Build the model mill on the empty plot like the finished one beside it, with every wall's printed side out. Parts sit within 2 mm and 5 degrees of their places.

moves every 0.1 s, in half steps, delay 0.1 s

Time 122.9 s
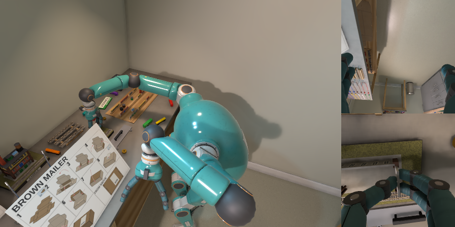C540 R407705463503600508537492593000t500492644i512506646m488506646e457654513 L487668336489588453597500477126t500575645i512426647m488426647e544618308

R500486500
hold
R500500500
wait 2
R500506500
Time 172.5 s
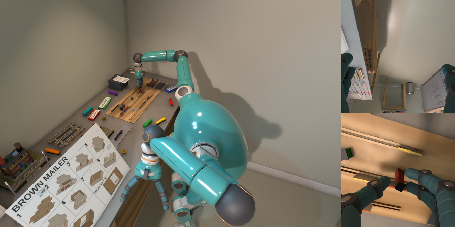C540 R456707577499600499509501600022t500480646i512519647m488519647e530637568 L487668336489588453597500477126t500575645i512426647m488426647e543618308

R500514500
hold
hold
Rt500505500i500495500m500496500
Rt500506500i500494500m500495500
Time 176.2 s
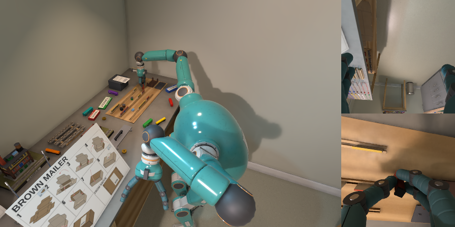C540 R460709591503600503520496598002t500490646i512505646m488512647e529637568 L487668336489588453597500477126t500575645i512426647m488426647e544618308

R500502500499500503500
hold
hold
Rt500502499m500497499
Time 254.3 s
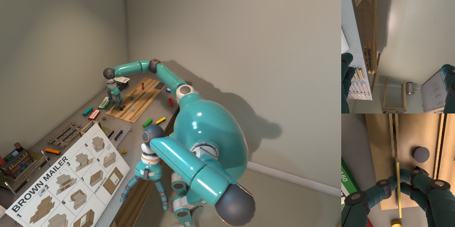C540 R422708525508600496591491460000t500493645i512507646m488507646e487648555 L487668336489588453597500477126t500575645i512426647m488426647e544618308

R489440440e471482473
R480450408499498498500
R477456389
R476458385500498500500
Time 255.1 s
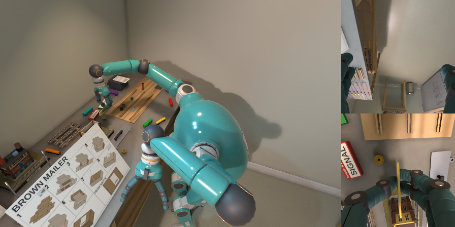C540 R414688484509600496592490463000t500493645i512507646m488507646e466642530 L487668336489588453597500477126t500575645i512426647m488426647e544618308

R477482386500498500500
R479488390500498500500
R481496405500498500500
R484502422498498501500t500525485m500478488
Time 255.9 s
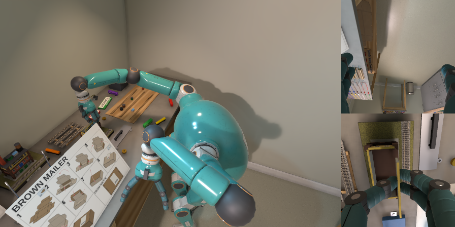C540 R408687449509599496593490466000t500493645i512507646m488507646e457642502 L487668336489588453597500477126t500575645i512426647m488426647e544618308

hold
hold
R504504511
R509510520
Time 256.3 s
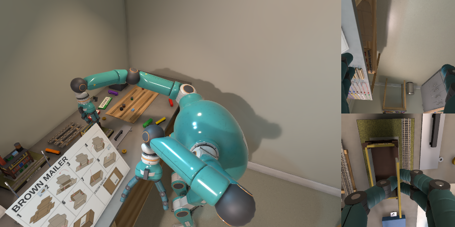C540 R408688450509599496593490466000t500493645i512507646m488507646e457642504 L487668335489588453597500477126t500575645i512426647m488426647e544618308

R509514520
R505516513
R501512506
hold
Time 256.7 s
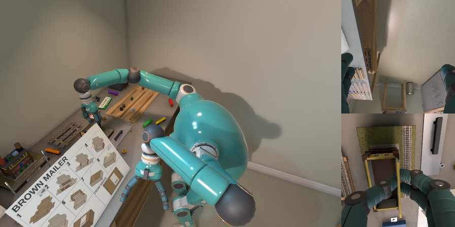C540 R409691453509599495593490466000t500493645i512507646m488507646e457643508 L487668336489588453597500477126t500575645i512426647m488426647e544618308

hold
hold
R500506500
R499514498
R499522498
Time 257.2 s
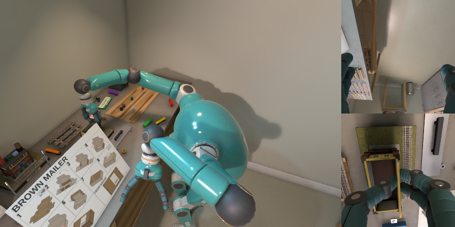C540 R409692453509599496593490465000t500493645i512507646m488507646e457644508 L487668336489588453597500477126t500575645i512426647m488426647e544618308

R500526500t500519490i500485493m500483492
R500518500t500507497i500495498m500494498
R500508500t500499500i500501500m500501500
Rt500498500i500502500m500502500
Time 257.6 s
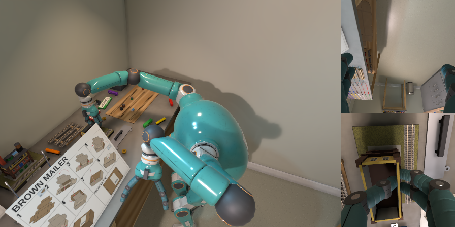C540 R409696453509599496593490465000t500492645i512508646m488508647e457646508 L487668336489588453597500477126t500575645i512426647m488426647e544618308

Rt500497500i500503500m500503500
Rt500496500i500504500m500504500
Rt500494500i500505500m500506500
hold
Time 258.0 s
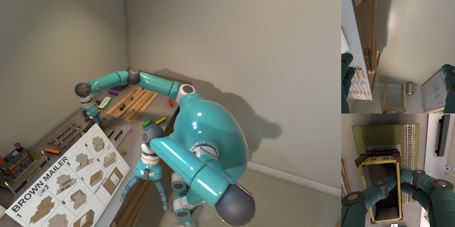C540 R409696453509599496593490465008t500487645i512512646m488512647e457646508 L487668336489588453597500477126t500575645i512426647m488426647e544618308

R500490500i500503500
R500474500
R500460500
R500456500
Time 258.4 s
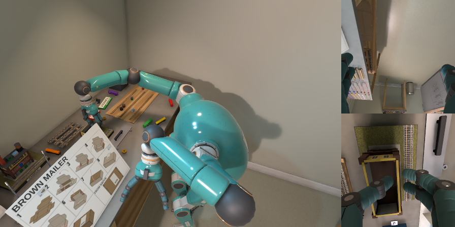C540 R409691453509599495593490466014t500484645i512515646m488515647e457643508 L487668336489588453597500477126t500575645i512426647m488426647e544618308

R500466500
R500484500
hold
R500500500
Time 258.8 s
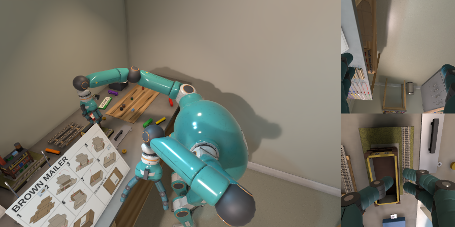C540 R409687453509599496593490466014t500484645i512515646m488515647e458641507 L487668336489588453597500477126t500575645i512426647m488426647e544618308

hold
Rt500497501i500503501m500503501
Rt500483505i500517504m500517504
Rt500466506i500538505m500533504
Rt500450501i500546501m500549500
Rt500457496i500543496m500540497
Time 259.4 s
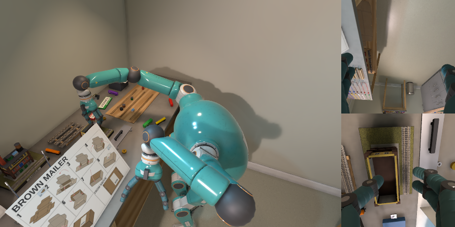C540 R409687453509599496593490466075t500453652i512546652m488545652e458641507 L487668336489588453597500477126t500575645i512426647m488426647e544618308

Ri500528495m500529495
Rt500487495
Rt500495498i500505498m500507498
hold
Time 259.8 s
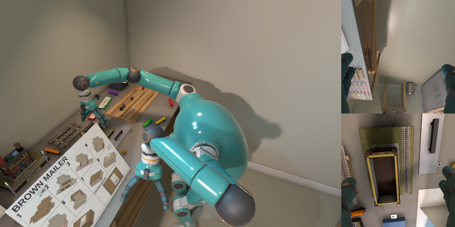C540 R409687453509599496593490466126t500426646i512574647m488573647e458641507 L487668336489588453597500477126t500575645i512426647m488426647e544618308

R501490502
R502474503
R512468521t500503500i500499500m500499500
R530478550t500509503i500493502m500493502
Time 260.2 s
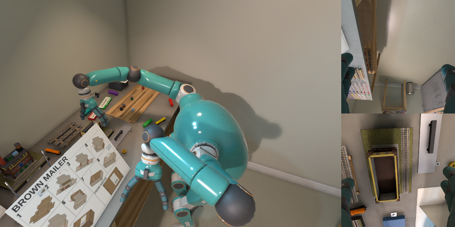C540 R410682455509600496593490466126t500425646i512573647m488573647e459639508 L486668335489588453597500477126t500575645i512426647m488426647e544618308

R546492582t500503500i500497500m500497500
R558504603501500502500t500503500i500496500m500496500
R564512613t500508498i500491499m500491499
R566514614t500506500i500499500m500499500
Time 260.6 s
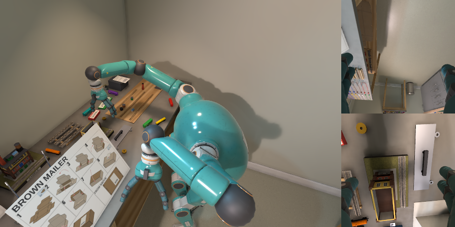C540 R422682476507600496593492465117t500432646i512566647m488566647e468639532 L487668336489588453597500477126t500575645i512426647m488426647e544619308

R566514614502502499500t500510502i500493502m500493502e581498604
R565514612503502501500t500501499i500497499m500496499
R566514614t500507499i500490499m500491499
R567516616500502500500t500506498i500492498m500493498
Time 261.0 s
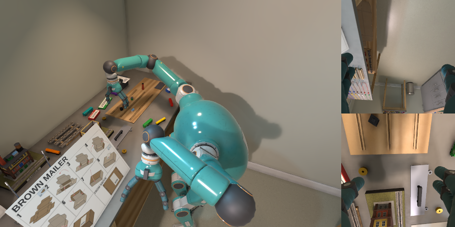C540 R436686501506600497593493464102t500440646i512559647m488559647e487640553 L487668336489588453597500477126t500575645i512426647m488426647e544618308

R567514616501502502500t500508499i500490499m500490499
R566514614t500506500i500495500m500490500
R565512612501502502500t500506500i500489499m500488497
R564514613t500506500i500494500m500494500
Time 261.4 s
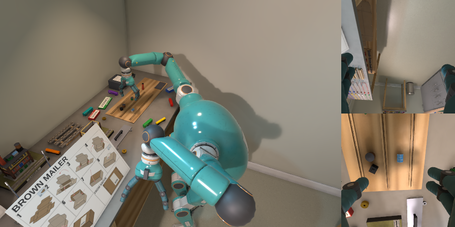C540 R450689526504600497593495463083t500448646i512550646m488547646e512640566 L487668336489588453597500477126t500575645i512426647m488426647e544618308

R566514617503502501500t500507500i500487491m500490491
R566514614t500508496i500493493m500494493e607498511
R566514614503502501500t500508493i500494493m500495493e599502504
R565514615502502503500t500508491i500497494m500497495
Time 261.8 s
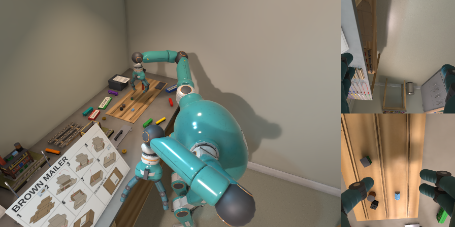C540 R465692552503600498592496462063t500458642i512538639m488537638e536640569 L487668336489588453597500477126t500575645i512426647m488426647e544619308

R564514613t500505493
R565514612503500501500t500503495
R566512614503502501500t500503499i500499500m500499500e562504488
R567514616501502502500t500504502i500495499m500495499e551508489
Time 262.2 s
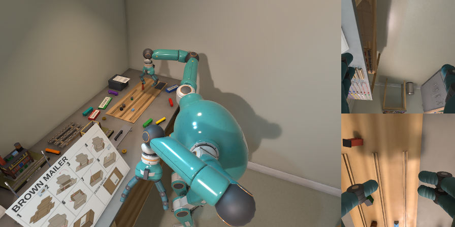C540 R479695577501600499592498461054t500464635i512535635m488535635e553639566 L487668336489588453597500477126t500575645i512426647m488426647e544618308

R565518612502500503500t500500499i500499500m500500499e539506492
R564524611t500501500i500498499m500498499e528504493
R557534597503502501500t500498497i500502500m500502500e514506497
R542546575i500502500m500502500e504508500
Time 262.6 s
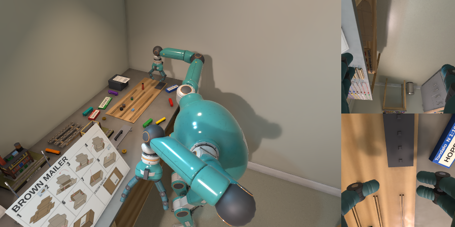C540 R492700600499600499592500460051t500465635i512533634m488533634e559641565 L487668336489588453597500477126t500575645i512426647m488426647e544618308

R527552549t500499499e499510503
R512554521e499508503
R502540503e499506503
R499518498
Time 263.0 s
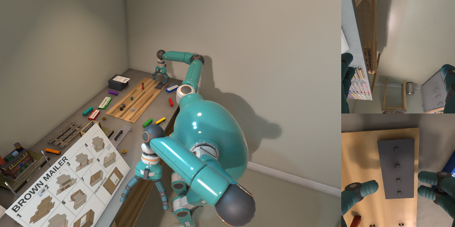C540 R496711607500600500592500460054t500464634i512534634m488535634e559643566 L487668336489588453597500477126t500575645i512426647m488426647e544618308

R499504498
hold
hold
R500510500
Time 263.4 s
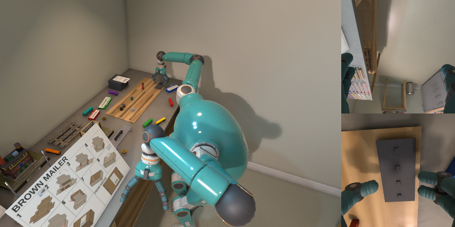C540 R496711607500600500592500460054t500464634i512534634m488535634e559643566 L487668336489588453597500477126t500575645i512426647m488426647e544618308

R501522502
R501528502
R501528502
R500518500
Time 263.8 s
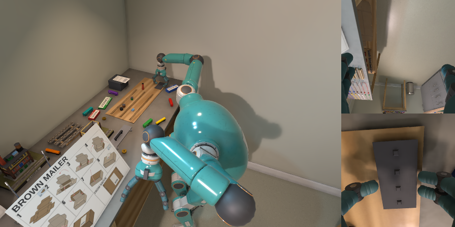C540 R496717607500600500591500460054t500464634i512534634m488535634e558643566 L487668336489588453597500477126t500575645i512426647m488426647e544618308

hold
hold
R500502500502498499500t500501499i500496496m500495496
Rt500503499i500498500m500498500
R500500500500500500500t500505498i500497500m500497500
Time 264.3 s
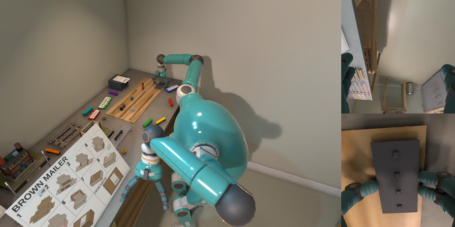C540 R496718607500600501592500460052t500464633i512533633m488533633e558643566 L487668336489588453597500477126t500575645i512426647m488426647e544618308

Ri500499502m500499502
Rt500504498i500498500m500498500
hold
hold
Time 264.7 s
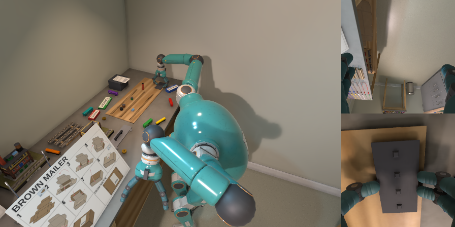C540 R496717607500600501592500460050t500466632i512533634m488533634e558643566 L487668336489588453597500477126t500575645i512426647m488426647e544618308

hold
R500500500
hold
R500500500
R500500500t500503499i500498499m500498499
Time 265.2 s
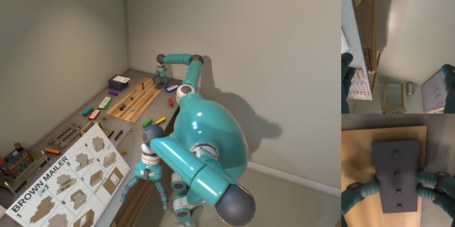C540 R496717607500600501592500460049t500467632i512533633m488533633e558643566 L487668336489588453597500477126t500575645i512426647m488426647e544618308

R500498500t500504499i500497499m500497499
R500496500
R500494500t500505499i500496499m500496499
R500488500t500506498
R499480498i500495498m500495498
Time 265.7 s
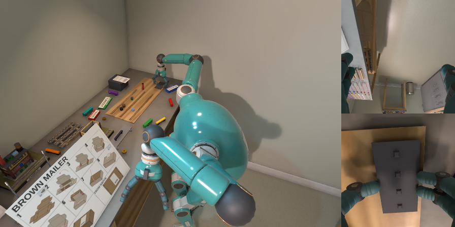C540 R496716607500600501592500460049t500467632i512533633m488533633e558643566 L487668336489588453597500477126t500575645i512426647m488426647e544618308

R497462495t500507497e507498496
R492448486e507498496
R473450456e505494497
R453464421e499490498
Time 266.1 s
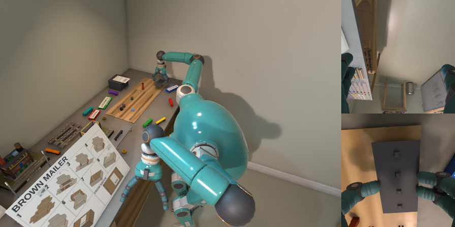C540 R494707605500600501592501460049t500467632i512533633m488533633e559642565 L487668336489588453597500477126t500575645i512426647m488426647e544618308

R441478400e489492501
R438484390e480496505
R437486388e468496509
R436488389500498500500e456498511
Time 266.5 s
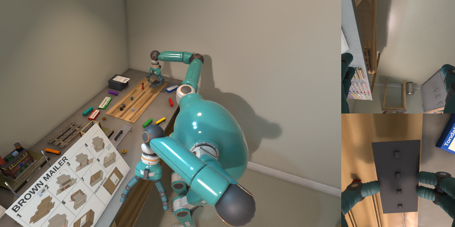C540 R482702582500600501592501460049t500467632i512533633m488533633e555640566 L487668336489588453597500477126t500575645i512426647m488426647e544618308

R436486391e447498512
R436486391e435500511
R436486389e425500510
R437488388497498499500
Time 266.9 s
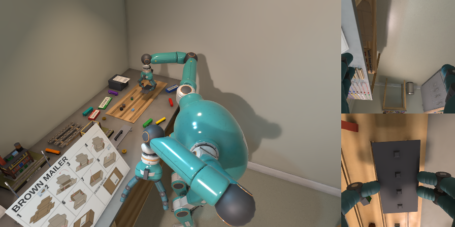C540 R468699558500600502592501461049t500467631i512533633m488533633e541640569 L487668336489588453597500477126t500575645i512426647m488426647e544618308

R437486388
R436486389
R436488389
R437488388498498501500
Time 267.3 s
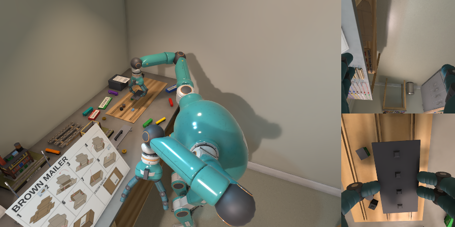C540 R455697533500600501592500462049t500467631i512533633m488533633e518640567 L487668336489588453597500477126t500575645i512426647m488426647e544618308

R437486388e389500466
R436486389e389494454
R436486389
R438486390500498500500
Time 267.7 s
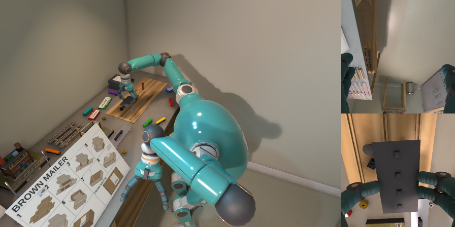C540 R441694509500600500593500463049t500467631i512533633m488533633e494640557 L487668336489587453597500477126t500575645i512426647m488426647e544618308

R436486391
R436486391
R437488388
R437488388498498501500e426494402
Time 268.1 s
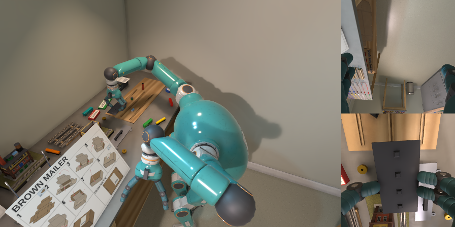C540 R427691484501600501593499463049t500467631i512533633m488533633e473640539 L487668336489587453597500477126t500575645i512426647m488426647e544618308

R439488392e438490397
R441490395499498503500
R449496409
R459502427
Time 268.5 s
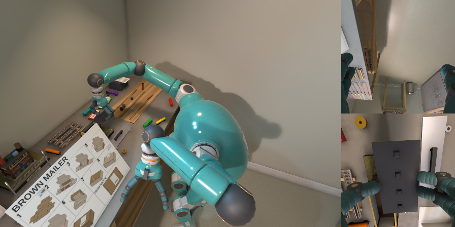C540 R415688461501600500593499465049t500467631i512533633m488533633e461639517 L487668335489588453597500477126t500575645i512426647m488426647e544618308

R469512449
R481520470
R492516486
hold
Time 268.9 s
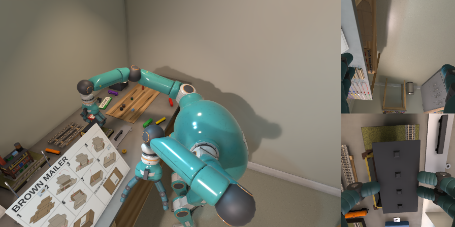C540 R409691451500600500594500465049t500467631i512533633m488533633e458641508 L487668335489588453597500477126t500575645i512426647m488426647e544618308

hold
hold
R492500502
R485502502499500498500
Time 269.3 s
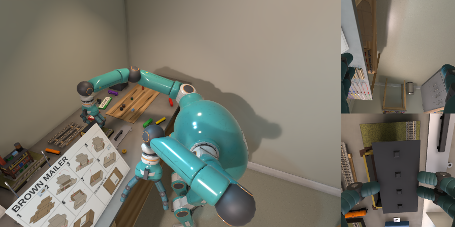C540 R409692451500600500594500465049t500467631i512533633m488533633e458641507 L487668336489588453597500477126t500575645i512426647m488426647e544618308

R476506502498498497500
R470508501500498496500
R478512501
R488512500500500500500
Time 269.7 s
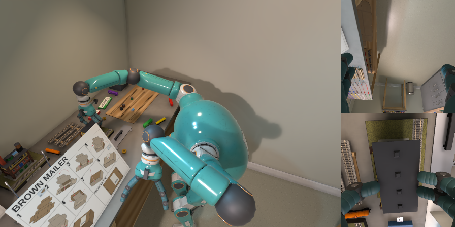C540 R404693451503600499594497465049t500467631i512533633m488533633e456643503 L487668336489588453597500477126t500575645i512426647m488426647e544618308

R496508500
hold
hold
hold
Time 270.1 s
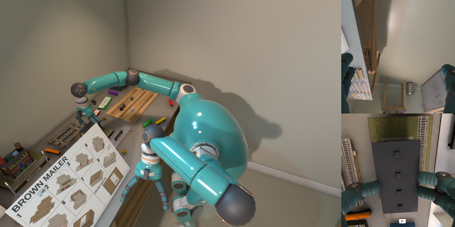C540 R403694451502600499594497465050t500467632i512533633m488533633e456644502 L487668336489588453597500477126t500575645i512426647m488426647e544618308

Rt500505498i500496499m500496499
Rt500502500i500499500m500499500
Rt500499501i500501501m500501501
Rt500498503i500502504m500502504
Rt500496505i500503505m500503505
Ri500503505m500503505
Ri500502503m500502503
Rt500500501
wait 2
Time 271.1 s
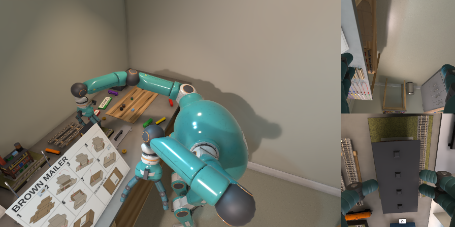C540 R403694451502600499594497465057t500463637i512538639m488538639e456644502 L487668336489588453597500477126t500575645i512426647m488426647e544618308

Rt500499500
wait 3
R500484500t500499500
R502468503t500501498i500497495m500497495
R518460524t500502498i500499500m500499500
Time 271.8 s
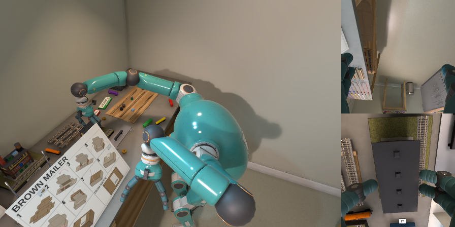C540 R403692451502600499594497465058t500462637i512537639m488537639e457642502 L486668336489588453597500477126t500575645i512426647m488426647e544618308

R536464551t500504499i500498500m500498500
R553478578500502500500t500502496i500496494m500496494
R567494595500504500500t500506494i500492493m500492493
R573506601t500503498i500501500m500501500
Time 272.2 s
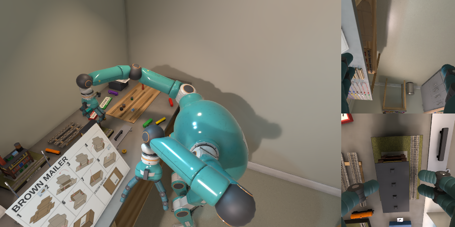C540 R411686464502600499593498464050t500466634i512533635m488533635e463639522 L487668336489588453597500477126t500575645i512426647m488426647e544618308

R574514603500504500500i500501501m500501501
R573526601t500502498i500495498m500495498
R572532599499504498500t500507498i500490496m500490496
R569536599499504498500t500508498i500491497m500491497e586506587
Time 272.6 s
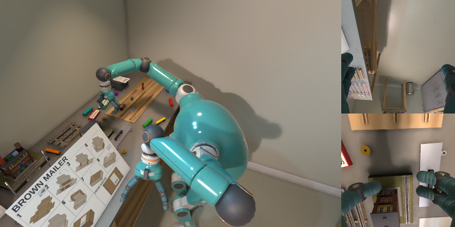C540 R427690486501600499593499462043t500469631i512529633m488529633e478641546 L487668336489588453597500477126t500575645i512426647m488426647e544618308

R570540600502504499500t500508500i500494499m500494499e592502579
R568540597502504499500t500506499i500494499m500494499
R565536592500504500500t500503500
R559538580i500497500m500497500
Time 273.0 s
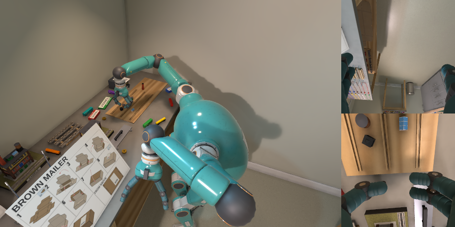C540 R442698508500600499591499459026t500478630i512521631m488521631e500642561 L487668336489588453597500477126t500575645i512426647m488426647e544618308

R546538566500502500500t500499500i500499500m500499500
R528540542t500500499i500498500m500498500
R514540520t500501500i500499500m500499500
R506526506t500502499i500498499m500498499
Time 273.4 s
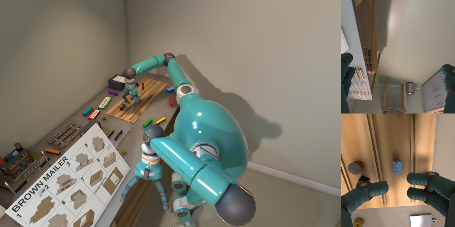C540 R451707520500600499591499458023t500479629i512519631m488519630e511642566 L487668336489588453597500477126t500575645i512426647m488426647e544618308

Rt500501500i500501500m500501500
hold
hold
R497506499
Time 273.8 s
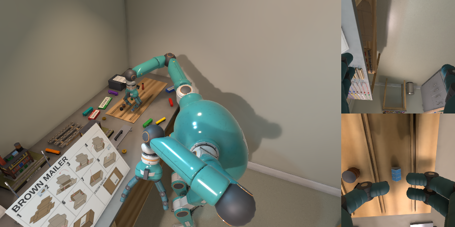C540 R451709520500600499591499458022t500480629i512519630m488519630e511642566 L487668336489588453597500477126t500575645i512426647m488426647e544618308

R498516501
R500526500503500501500
R500532500
R500530500
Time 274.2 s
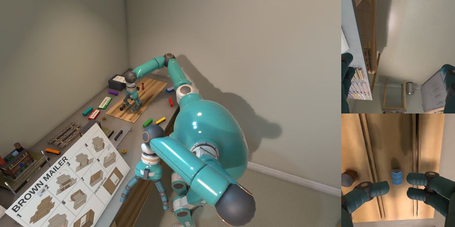C540 R451714520500600500591500458022t500480629i512519630m488519630e510643566 L487668336489588453597500477126t500575645i512426647m488426647e544618308

R500524500
R500514500
hold
R500500500
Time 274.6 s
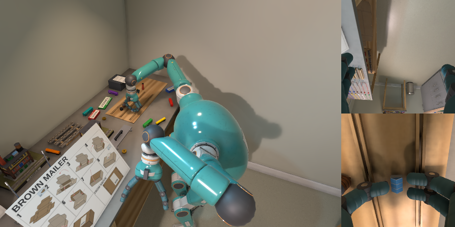C540 R451718520500600500591500458022t500480629i512519630m488519630e509644566 L487668336489588453597500477126t500575645i512426647m488426647e544618308

Rt500504500i500496500m500496500
Rt500505500i500495500m500495500
hold
Rt500503500i500495500m500495500
Rt500503500i500495500m500495500
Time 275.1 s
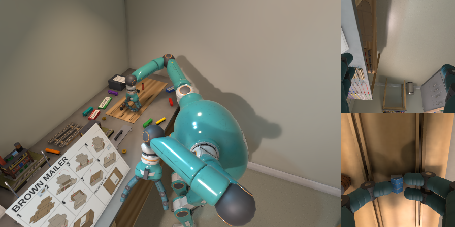C540 R451718520500600500591500458013t500484629i512514630m488514630e509644566 L487668336489588453597500477126t500575645i512426647m488426647e544618308

Rt500503500i500495500m500495500
Rt500499500i500500501m500500501
Rt500501499i500499499m500499499
Rt500503497i500497498m500498498
Rt500503498i500498498
